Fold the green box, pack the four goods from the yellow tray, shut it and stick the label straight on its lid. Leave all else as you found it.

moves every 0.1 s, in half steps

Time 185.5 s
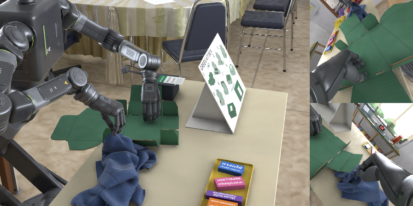C527 R467684560510599501599490503000t517540625i523555627m503549626r488547622l472549609e396633492 L491713636500600499495501600021t516470624i521433625m504433625r488432622l472431610e449662723

R501500506500496504500 Lt497514502i501495501
R497502512499488510500
R494502521495480515500 Lt497515502
R494502523496476517500 Lt497515501
R492504523496476519500 Lt497515501m500498500
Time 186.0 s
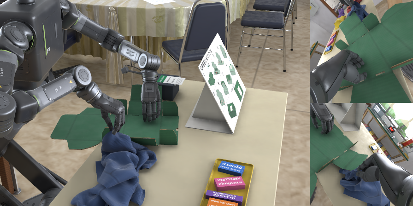C527 R465685563500600499598500518000t518540625i523555627m503548626r488547622l472549609e399633493 L491713635500600499495501600026t515473624i522431626m504433626r488432622l472431610e449662723

R494506523496476519500 Lt497515501i500498500
R494506525496476519500
R494506525496478519500e533504507 Lt498511501i499499500
R494506525496480517500
R494506525497486510500
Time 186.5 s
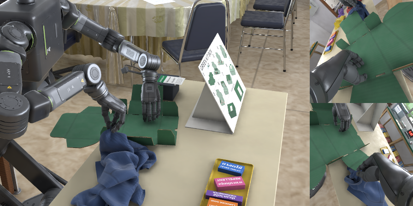C527 R463687569485599494592516536000t518540625i523554627m504548625r488547622l472549609e407635495 L491713635500600500496500600029t514476624i521431625m504432625r488432622l472431610e449662723

R494506523 Lt499509501m500500501
R492506523500498502500 Li500500501
R494506521 Lt499507502
Li500500501
R501500506 Lt499505501
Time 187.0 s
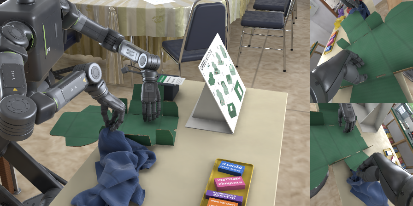C527 R461688573484598493591517538000t518540625i523554627m504548625r488547622l472549609e410638497 L491713636500600500496500600029t514477625i521432626m504432626r488432622l472431610e449662723

Lt500505501m500500499
Lt500504500
Li500500499
R502496496502506498500 L499520508t500503500
R508488479503518492500 L499524508t500502500
R512484463503528486500 L499526508t500502501
R515484454502532482500 Lt499501501
